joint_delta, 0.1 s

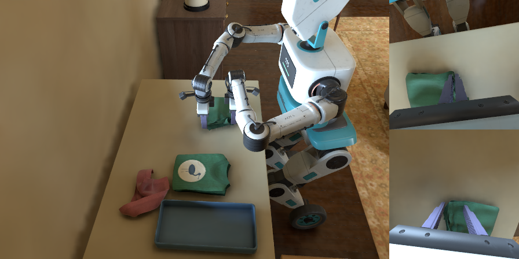R joints 103 -11 -111 56 110 -90 -110, 492 33 785, -3 -21 -98, -12 -97 21, 58. L joints 85 25 -85 115 87 -90 82, 359 35 772, -1 -8 -100, 12 99 -8, 7. Torso joints 207. Base. Camera 547 1065 1790, 0 -70 -72, -100 5 -5

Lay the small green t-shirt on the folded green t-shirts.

R490500497500493508502500 L499500499499499501500497 B500500500
